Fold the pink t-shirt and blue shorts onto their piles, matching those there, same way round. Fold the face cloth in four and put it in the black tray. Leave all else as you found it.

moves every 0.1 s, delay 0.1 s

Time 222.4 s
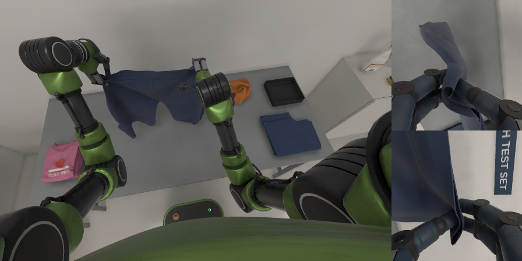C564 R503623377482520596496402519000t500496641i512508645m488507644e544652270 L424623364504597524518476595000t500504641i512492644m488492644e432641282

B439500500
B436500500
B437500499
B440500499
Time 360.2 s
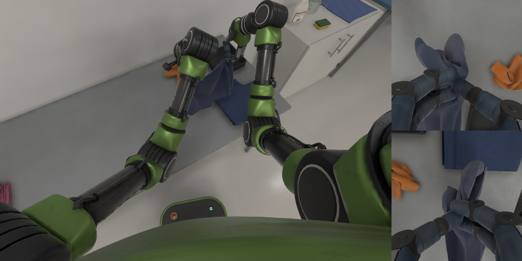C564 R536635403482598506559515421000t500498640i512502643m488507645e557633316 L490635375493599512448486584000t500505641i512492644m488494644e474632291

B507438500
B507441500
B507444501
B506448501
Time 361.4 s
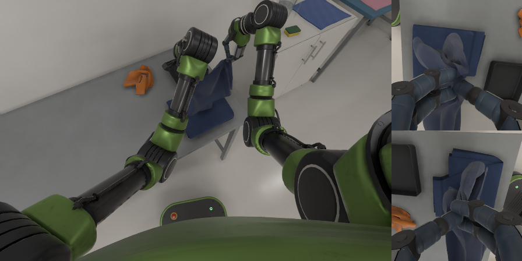C564 R535635403482598506559515421000t500498640i512502643m488507645e553633315 L489635375492599512448486584000t500505641i512492644m488494644e470632290

hold
hold
hold
hold
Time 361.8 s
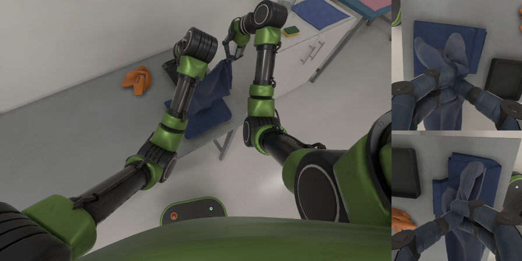C564 R535635403482598506559515421000t500498640i512502643m488507645e553633315 L489635375493599512448486584000t500505641i512492644m488494644e470632290

hold
hold
hold
hold
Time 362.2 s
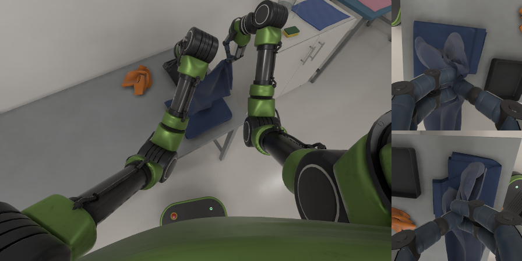C564 R536635403483598506559515421000t500498640i512502643m488507645e554633315 L490635376493599512448486584000t500505641i512492644m488494644e471632290

hold
L498499498
hold
R499499498
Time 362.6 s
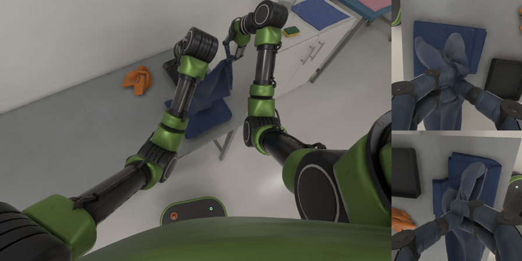C564 R536635403483598506559515421000t500498640i512502643m488507645e554633315 L490635375493599512448486584000t500505641i512492644m488494644e471632290

hold
hold
hold
hold
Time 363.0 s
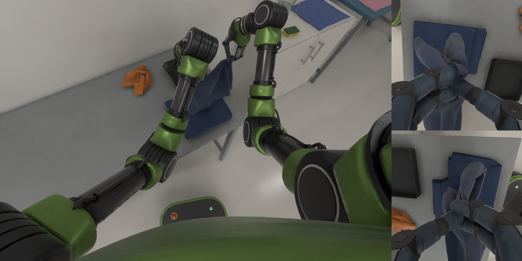C564 R535635403482598506559515421000t500498640i512502643m488507645e553633315 L490635375493599512448486584000t500505641i512492644m488494644e471632290

hold
hold
hold
hold
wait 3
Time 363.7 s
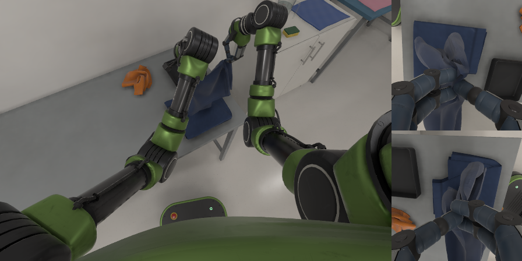C564 R535635403483598506559515421000t500498640i512502643m488507645e553633315 L490635375493599512448486584000t500505641i512492644m488494644e471632290

hold
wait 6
R497499501501500500500 L497499501501500500500
R495499503501500501500 L495499503501500501500
R493499506502500501500 L492500506502500501500
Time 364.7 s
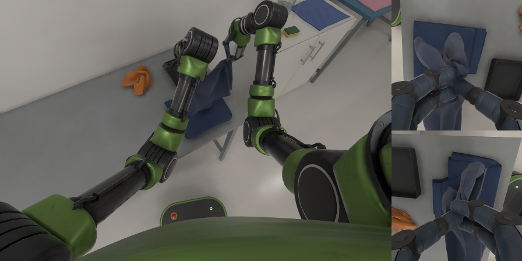C564 R535635403482598506559515421000t500498640i512502643m488507645e553633315 L490635376493599513448485584000t500505641i512492644m488494644e471632290

R491499508503500502500 L489500509503500502500
R488500511505501502500 L487500511504500502500
R486500512505501503500 L486500513505500503500
R486500513505501503500 L486500513505500503500
